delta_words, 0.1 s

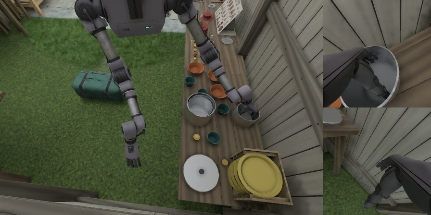R -167 999 239, 0 100 -1, 14 -1 -99, 96, tips 15 -12 123, 26 105 124, 5 106 125, -16 106 122, -40 102 103. L 571 989 507, -14 97 -19, -99 -12 11, 96, tips 15 9 124, 26 -106 124, 5 -105 125, -16 -107 122, -39 -100 104. Base. Camera 1867, -1 86 51, 100 2 0

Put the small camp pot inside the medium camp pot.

R right 0t500500500 L up 1t501521490i500498499m500488495r500497498l499494496 B500500500
